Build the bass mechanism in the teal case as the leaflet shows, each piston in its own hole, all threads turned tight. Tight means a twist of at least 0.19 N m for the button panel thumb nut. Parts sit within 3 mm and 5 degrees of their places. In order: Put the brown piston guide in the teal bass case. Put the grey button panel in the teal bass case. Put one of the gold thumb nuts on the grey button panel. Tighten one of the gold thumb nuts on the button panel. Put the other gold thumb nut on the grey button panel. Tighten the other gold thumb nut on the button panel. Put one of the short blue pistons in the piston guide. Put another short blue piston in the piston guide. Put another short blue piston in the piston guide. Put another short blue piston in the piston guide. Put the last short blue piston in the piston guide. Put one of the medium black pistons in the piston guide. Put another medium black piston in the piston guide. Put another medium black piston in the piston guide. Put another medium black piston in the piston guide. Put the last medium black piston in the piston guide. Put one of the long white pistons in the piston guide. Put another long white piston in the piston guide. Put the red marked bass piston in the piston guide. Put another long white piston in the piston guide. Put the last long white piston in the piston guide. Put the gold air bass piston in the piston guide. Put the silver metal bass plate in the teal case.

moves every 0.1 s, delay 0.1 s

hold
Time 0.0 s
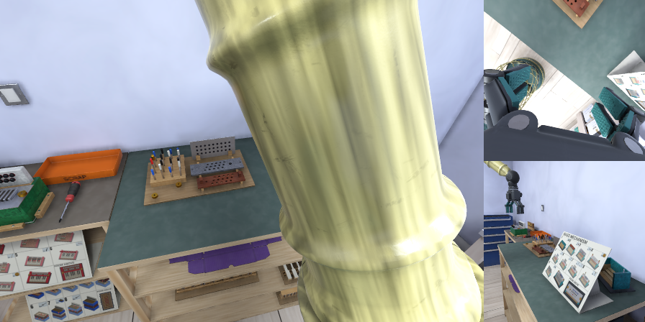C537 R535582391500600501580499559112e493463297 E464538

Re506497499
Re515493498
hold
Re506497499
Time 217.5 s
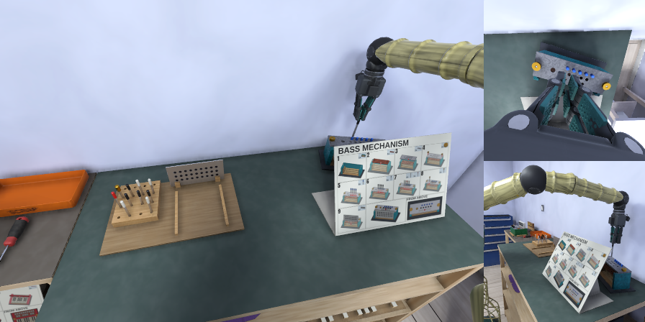C540 R618611457501600498599499488009e633538340 E495541

hold
hold
hold
R498499499
hold
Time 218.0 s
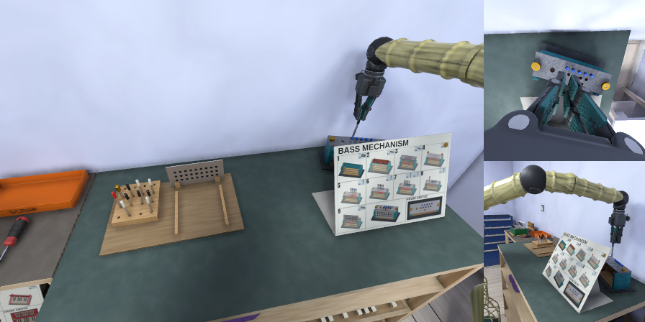C540 R618611457502600498599498488009e633538340 E495541

hold
R499499500
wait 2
R499503499
R499507499
R499514500
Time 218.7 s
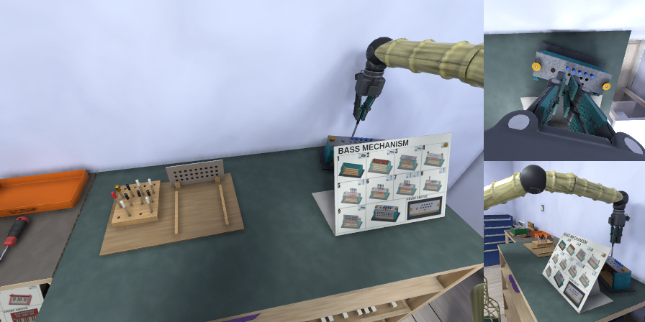C540 R618611457502600498599498488009e633538340 E495541

R499518500e503510501
R500522499
R500523499
R499523499
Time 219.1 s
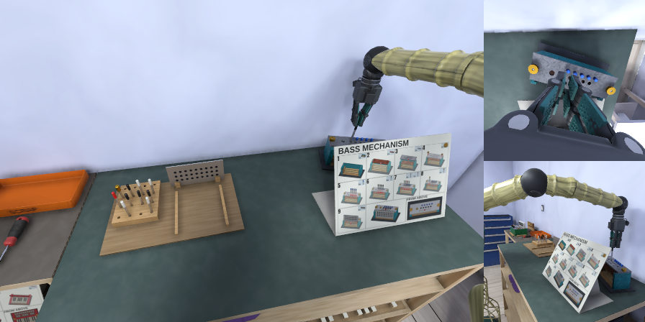C540 R618621457502600498599498488009e633542341 E495541

R498523499
R499522500
R500519500e501510502
R500515499e502509501
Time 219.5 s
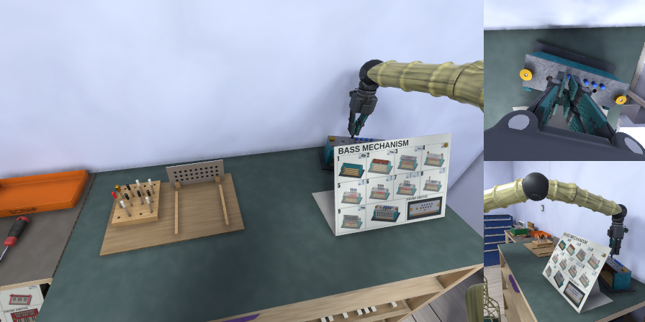C540 R618631457502600498599498488009e633547343 E495541

R499510499501501500500e502505500
R499504500
R499500499500500500506
hold
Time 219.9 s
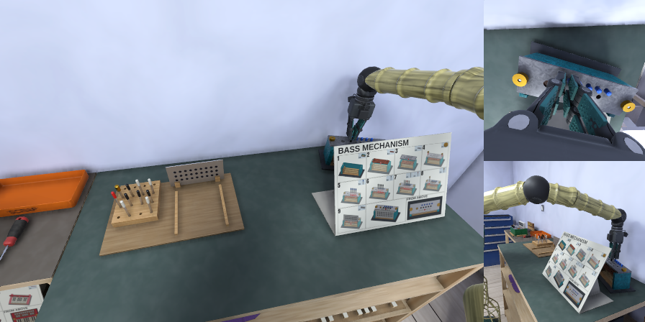C540 R618635457501600499599498487009e634548343 E495541

hold
hold
hold
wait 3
R495494499
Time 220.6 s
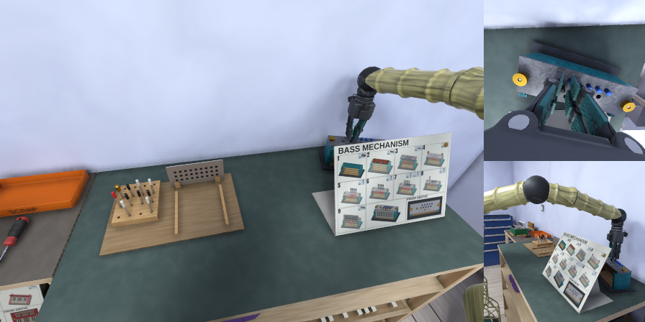C540 R618634457501600499599498488015e634548343 E495541

R488489497
R475487493500499499500
R462489489500498499500e498487497
R449494486500497500500e497488498
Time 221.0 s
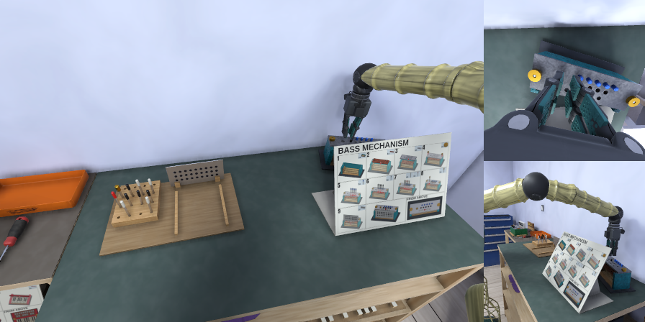C540 R608630454502600499599498489015e633543342 E495541

R440499484500497500500e493488501
R436501483500497500500e489488503
R436501483500497501500e486489506
R437501482500497501500e484490507
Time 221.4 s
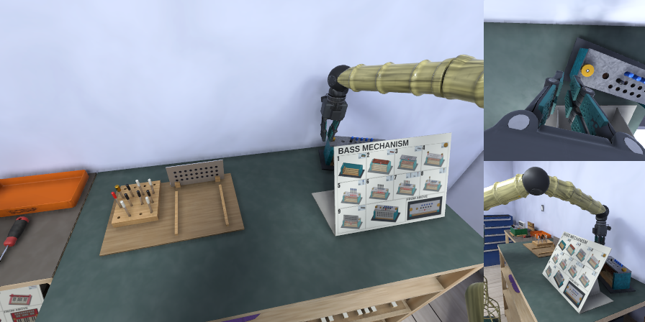C540 R581630446502600500600498494015e629538343 E495541

R436501482500497501500e481490509
R436501482500497500500e478491510
R436501483500497500500e475491512
R437501483500498501500e474493512
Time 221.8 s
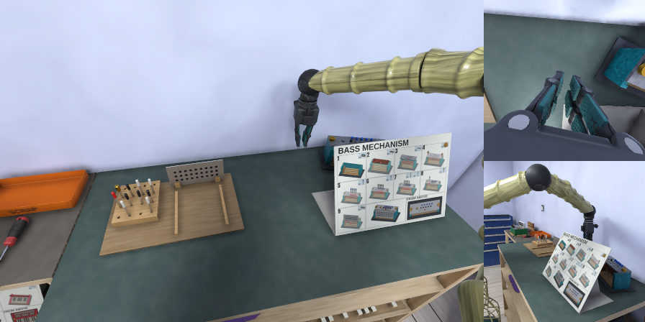C540 R553631438502600500600498498015e619533348 E495541

R437501483500498501500e471493513
R437502482500497501500e469494513
R437501483500497501500e467495513
R436501482500497500500e465496513
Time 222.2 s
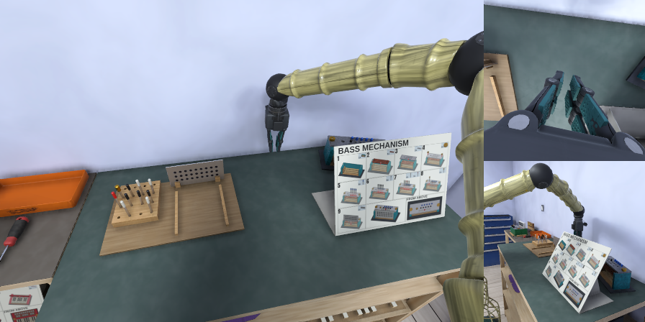C540 R526632430501600500600499502015e605530353 E495541

R437501483500497500500e463497513
R437502483500497501500e461497512
R437503482500497501500e459498511
R437502482500497501500e457499510
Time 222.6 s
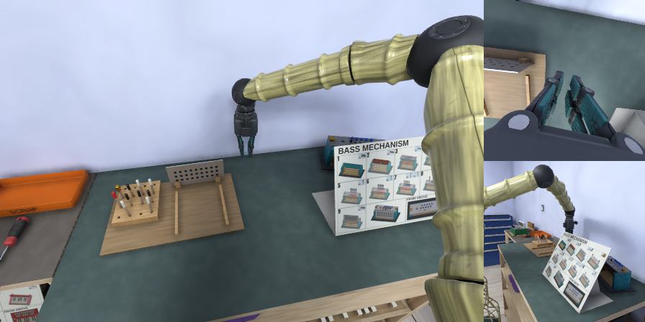C540 R498633422502600501600498507015e587529358 E495541

R437501482501497501500e456500509
R437501482501497500500e455502508
R437501482500497500500e453503507
R437502483500497501500e452503505
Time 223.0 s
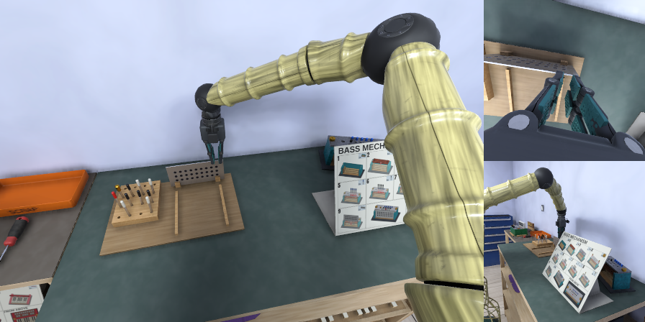C540 R470634414502600501599498511015e566529362 E495541

R437502483501497501500e451504503
R436501482501497501500e450506501
R437501482e450508499
R437502482500497500500e449509497
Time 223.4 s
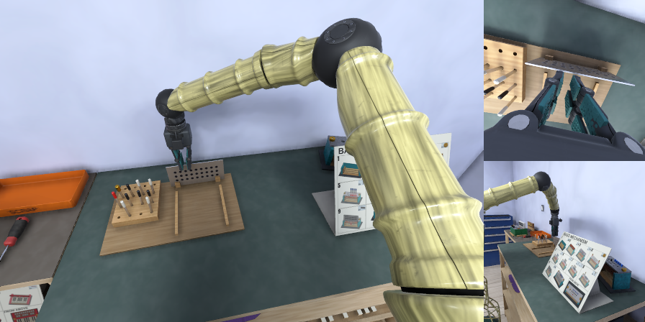C540 R446634407501600501599499515015e550531362 E495541

R437502482501497500500e448512496
R437502482501497501500
R439501482501497501500
R446501485501497501500e454512490
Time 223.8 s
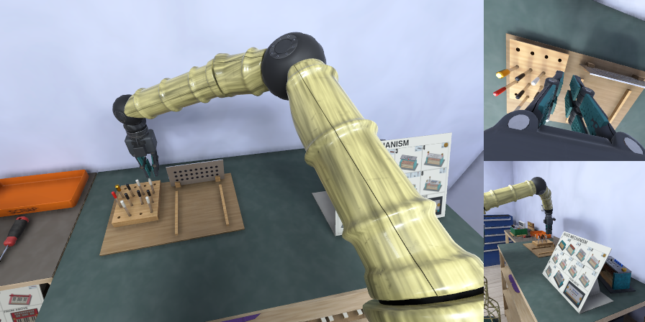C540 R415635397501600502598498519015e520537358 E495541

R454502487e462514491
R468501491500499501500e473512494
R480500495
R492500498
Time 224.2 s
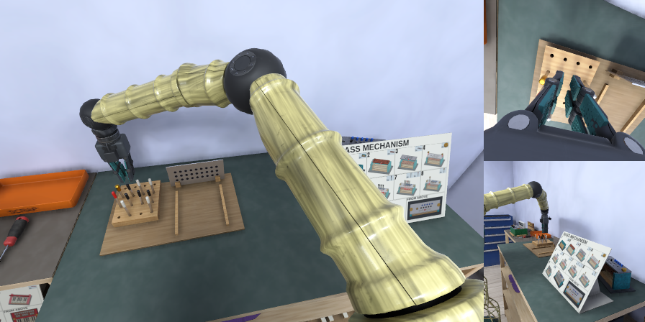C540 R401636393501600502598499522015e509541355 E495541

hold
hold
hold
hold
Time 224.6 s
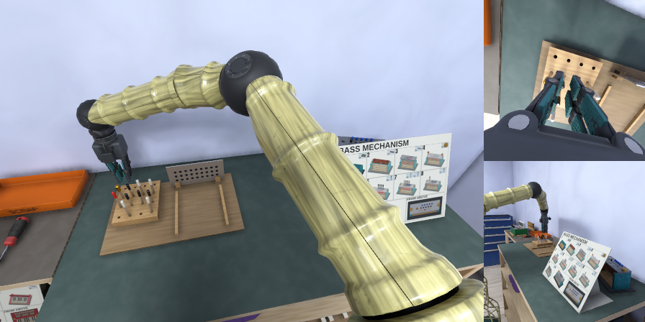C540 R400636393500600502598499521015e507542355 E495541

R501500500
hold
R501500500
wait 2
R500503500
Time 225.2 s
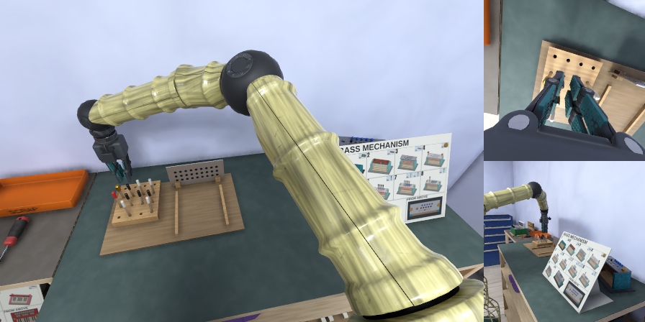C540 R400636393500600502598499521015e507542355 E495541

R499507500500499500500
R499511500
R499513499
R499511499
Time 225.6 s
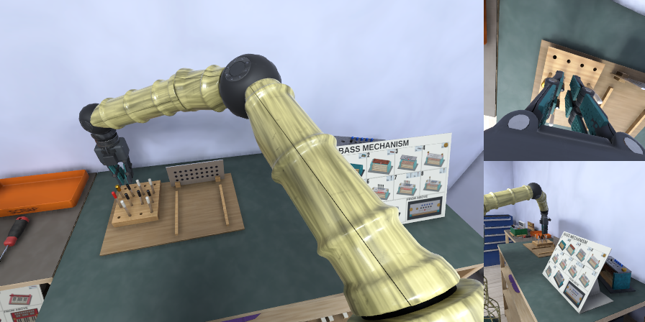C540 R400641393500600502597499522015e506544355 E495541

R500508500
hold
hold
R500500499500500500493
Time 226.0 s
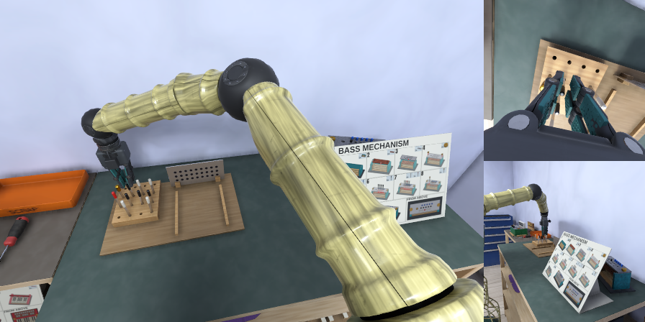C540 R400643393500600502597499522015e506545355 E495541

hold
R500500500
hold
hold
hold
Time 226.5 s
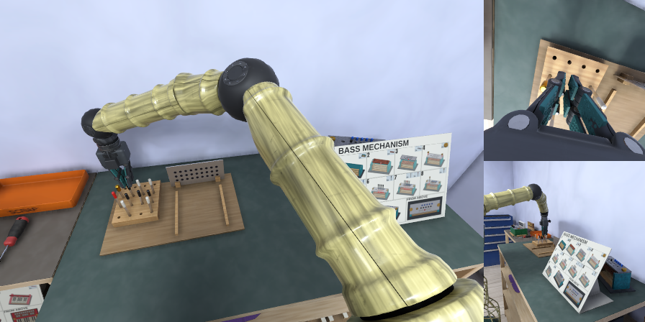C540 R400643393500600502597499522009e506545355 E495541

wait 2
R500494500
R500485500e502493499
R500473500e504487498
R500463500e505482497
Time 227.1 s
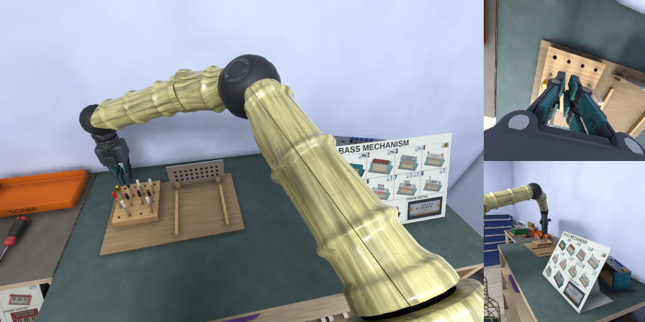C540 R400636393500600502597499522009e507542355 E495541

R502454500e507477496
R505450501e509475495
R513452504e516475497
R523459507500501500500e523476500
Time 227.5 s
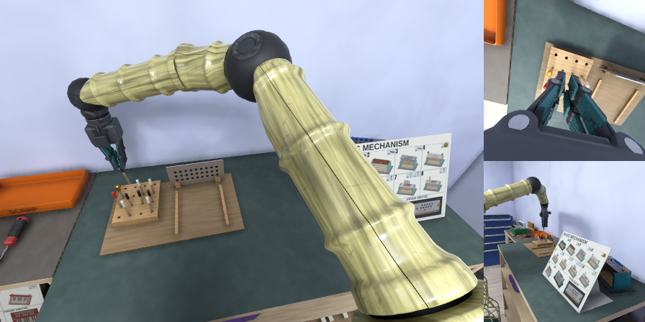C540 R403616394500600503597499522009e512531353 E495541

R535472510500502500500e533479503
R545484512499502500500e540483506
R550493514499502500500e544487507
R552499514499502500500e545491507
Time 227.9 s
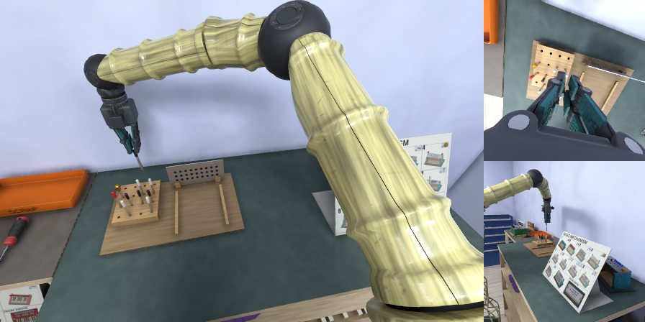C540 R421607399500600503598500519009e529523355 E495541

R552501514499503500500e545493505
R552500514e544494504
R552501514500502499500e543495503
R552501514500503499500e543496501
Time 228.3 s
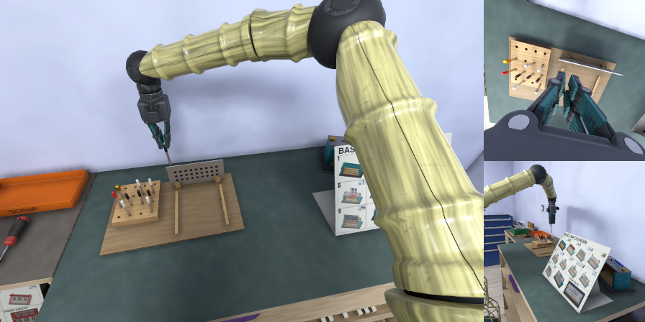C540 R443608406500600502599500516009e549520357 E495541

R552501513499503500500e543497499
R552501513499502500500e543498498
R552500514500502500500e541499497
R551500514500502500500e540500496
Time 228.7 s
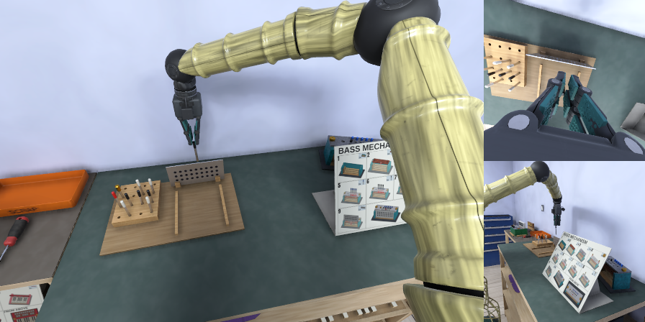C540 R466608412499600502599501512009e568519357 E495541

R552501514499502499500e539501495
R552501514499503499500e538501494
R551501513e538502493
R551500513500502500500e537503492
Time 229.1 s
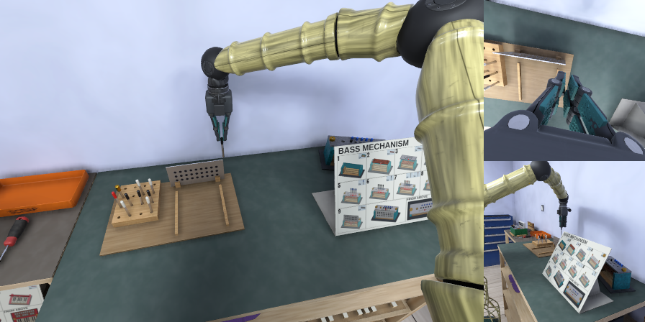C540 R489609418499600501600501509009e586520354 E495541

R552500514500503500500e536504491
R552501514e534504491
R552501514499502500500e533504490
R551500513499503500500e532505489
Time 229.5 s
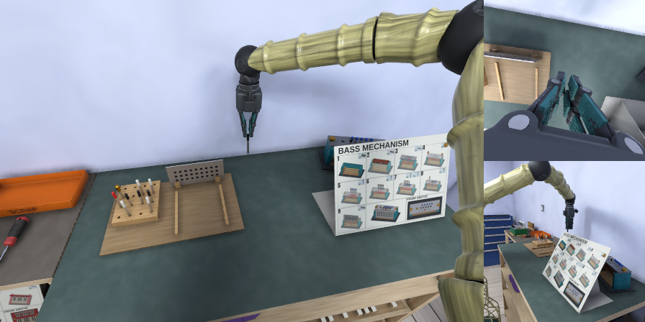C540 R512609425499600501600501505009e602522350 E495541

R551500513e530506489
R551501513500502499500e529506489
R551501513500503499500e527507490
R552501514500503500500e527508489
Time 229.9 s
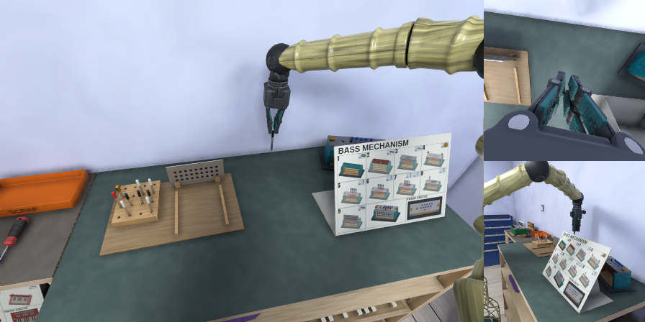C540 R535609431499600501600501502009e615525346 E495541

R552501514500502500500e525508489
R551500513500502500500e522508490
R551500513500502500500e521508490
R551500513500502499500e519508491
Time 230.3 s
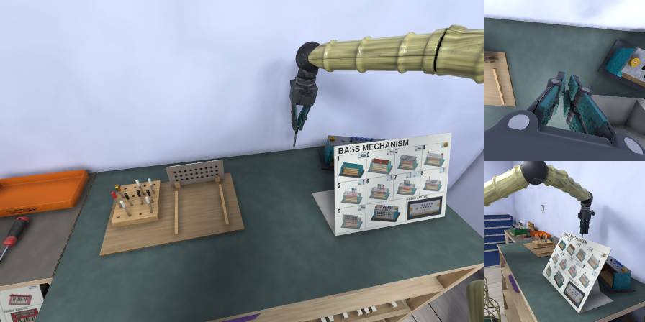C540 R558609438498600500600502498009e626528341 E495541

R551501513500503499500e517508492
R551501513500503500500e516509493
R551501514500502500500e514509493
R551500514500502500500e512509495
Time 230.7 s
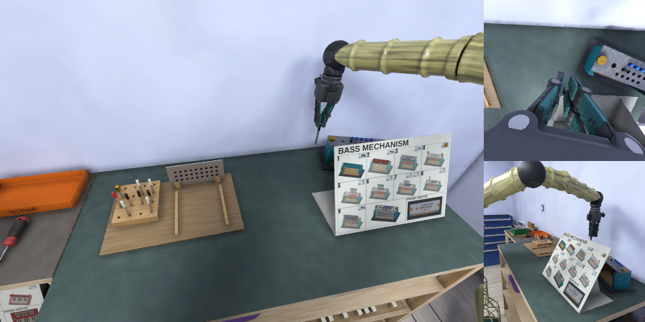C540 R581610444498600500600502495009e633532338 E495541

R550500513500502500500e511510496
R551500513500502499500e509510497
R551501513500503499500e506510499
R549500513e504509500
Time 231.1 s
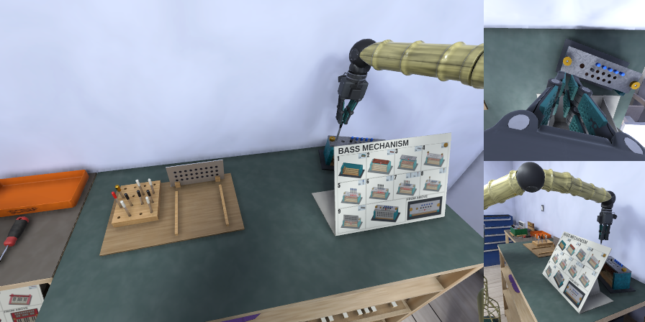C540 R604610451498600499600502491009e637537337 E495541

R545500512500502500500e503510501
R540500511
R529500508501501499500
R517500504501501499500
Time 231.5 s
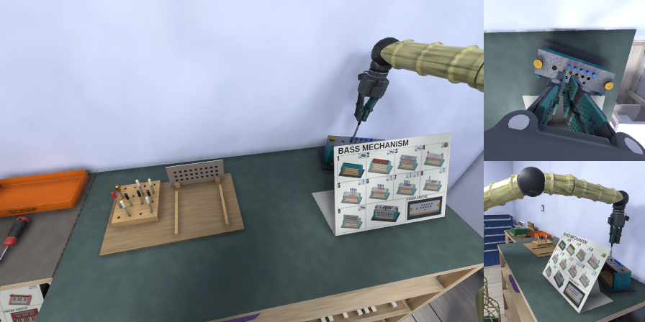C540 R621611456497600499599503489009e637541338 E495541

R507499501
hold
hold
hold
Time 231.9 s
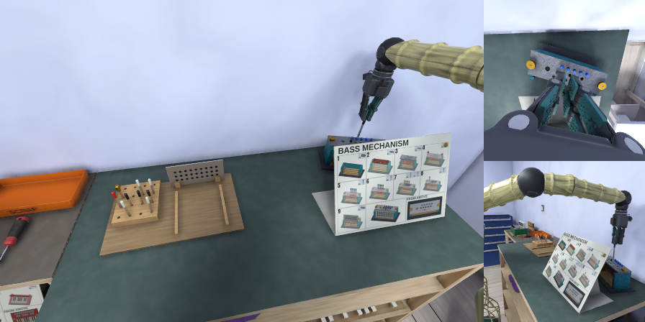C540 R623611456497600500599502488009e638541338 E495541

hold
hold
R498499500
R497498499
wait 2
